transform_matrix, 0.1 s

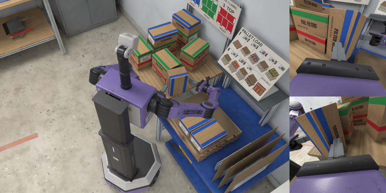R 567 -224 117, 12 98 -13, 99 -13 -9, 0. L 422 -86 114, 100 -6 1, -6 -100 0, 0. Base. Camera -739 -626 1705, 51 32 -80, 52 -86 -2
right matrix: 0.109 0.986 0.122 0.567 0.112 -0.134 0.985 -0.224 0.988 -0.094 -0.125 0.117; gripper: 0.000
left matrix: -0.006 -0.062 0.998 0.422 0.000 -0.998 -0.062 -0.086 1.000 0.000 0.006 0.114; gripper: 0.000
base: 0.000 0.000 0.000

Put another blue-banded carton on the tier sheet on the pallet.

right matrix: 0.110 0.986 0.125 0.576 0.113 -0.138 0.984 -0.199 0.987 -0.094 -0.127 0.110; gripper: 0.005
left matrix: -0.005 -0.062 0.998 0.445 0.000 -0.998 -0.062 -0.073 1.000 0.000 0.005 0.107
